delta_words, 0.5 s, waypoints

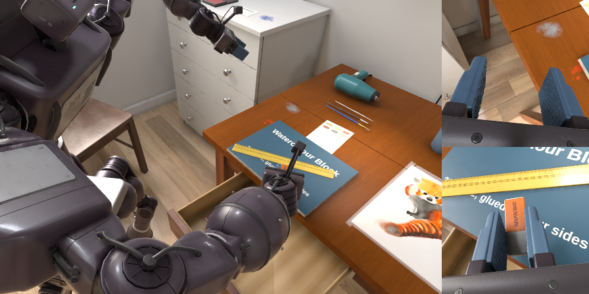R 167 577 516, 25 47 85, 96 1 -29, 21. L 74 455 994, 79 60 7, 9 -1 -100, 56. Camera 752, 0 68 73, 100 0 0

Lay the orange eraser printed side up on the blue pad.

R right 34 down 10 near 2 cw 22 close 21 L left 1 up 1
